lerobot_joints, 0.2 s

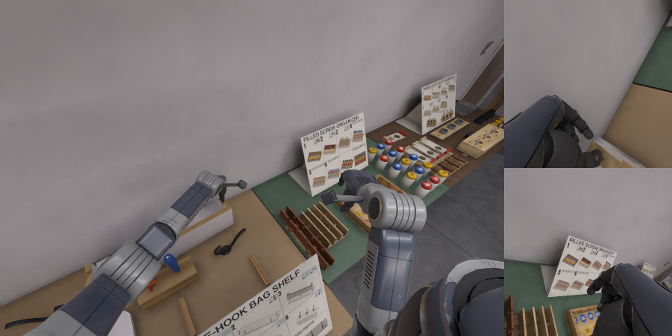R joints 53 6 -27 129 6 -82 -2, 424 -343 1219, 25 -9 -96, 91 -33 27, 42, tips 15 8 125, 15 86 126, 6 44 74, -10 40 66, -21 39 59. L joints -8 51 -46 32 16 -43 32, 659 -5 1002, 0 0 -100, -99 17 0, 7, tips 16 -32 125, 15 -64 125, 7 -43 74, -10 -40 66, -21 -39 60. Torso joints 842. Base. Camera 107 -16 1706, 69 -14 -71, -20 -98 0
{"right_j1.pos": 52.5, "right_j2.pos": 6.0, "right_j3.pos": -27.4, "right_j4.pos": 129.5, "right_j5.pos": 6.1, "right_j6.pos": -82.3, "right_j7.pos": -1.7, "right_grip.pos": 43, "right_thumb_x.pos": 14.9, "right_thumb_y.pos": 8.0, "right_thumb_z.pos": 124.6, "right_index_x.pos": 15.1, "right_index_y.pos": 85.6, "right_index_z.pos": 125.8, "right_middle_x.pos": 6.0, "right_middle_y.pos": 43.5, "right_middle_z.pos": 74.3, "right_ring_x.pos": -9.6, "right_ring_y.pos": 40.0, "right_ring_z.pos": 66.4, "right_little_x.pos": -21.3, "right_little_y.pos": 39.1, "right_little_z.pos": 59.1, "left_j1.pos": -8.2, "left_j2.pos": 51.4, "left_j3.pos": -45.8, "left_j4.pos": 32.2, "left_j5.pos": 16.2, "left_j6.pos": -43.1, "left_j7.pos": 31.7, "left_grip.pos": 7, "left_thumb_x.pos": 16.5, "left_thumb_y.pos": -31.5, "left_thumb_z.pos": 125.2, "left_index_x.pos": 15.1, "left_index_y.pos": -63.6, "left_index_z.pos": 125.4, "left_middle_x.pos": 6.5, "left_middle_y.pos": -43.3, "left_middle_z.pos": 74.5, "left_ring_x.pos": -9.9, "left_ring_y.pos": -40.3, "left_ring_z.pos": 66.1, "left_little_x.pos": -21.4, "left_little_y.pos": -39.1, "left_little_z.pos": 59.8, "t1.pos": 842.0, "forward.pos": 0.0, "left.pos": 0.0, "turn_left.pos": 0.0}

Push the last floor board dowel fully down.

{"right_j1.pos": 52.7, "right_j2.pos": 6.0, "right_j3.pos": -27.3, "right_j4.pos": 129.8, "right_j5.pos": 6.3, "right_j6.pos": -82.6, "right_j7.pos": -1.9, "right_grip.pos": 43, "right_thumb_x.pos": 15.0, "right_thumb_y.pos": 8.6, "right_thumb_z.pos": 124.5, "right_index_x.pos": 15.1, "right_index_y.pos": 85.7, "right_index_z.pos": 125.8, "right_middle_x.pos": 6.0, "right_middle_y.pos": 43.5, "right_middle_z.pos": 73.6, "right_ring_x.pos": -9.8, "right_ring_y.pos": 39.9, "right_ring_z.pos": 65.9, "right_little_x.pos": -21.4, "right_little_y.pos": 39.1, "right_little_z.pos": 59.7, "left_j1.pos": -6.2, "left_j2.pos": 50.3, "left_j3.pos": -46.8, "left_j4.pos": 37.5, "left_j5.pos": 15.1, "left_j6.pos": -45.9, "left_j7.pos": 33.0, "left_grip.pos": 8, "left_thumb_x.pos": 24.6, "left_thumb_y.pos": -30.8, "left_thumb_z.pos": 125.9, "left_index_x.pos": 14.8, "left_index_y.pos": -64.0, "left_index_z.pos": 125.4, "left_middle_x.pos": 6.5, "left_middle_y.pos": -43.2, "left_middle_z.pos": 74.5, "left_ring_x.pos": -9.9, "left_ring_y.pos": -40.2, "left_ring_z.pos": 66.2, "left_little_x.pos": -21.1, "left_little_y.pos": -39.1, "left_little_z.pos": 59.9, "t1.pos": 841.8, "forward.pos": -0.1, "left.pos": 0.0, "turn_left.pos": 0.0}
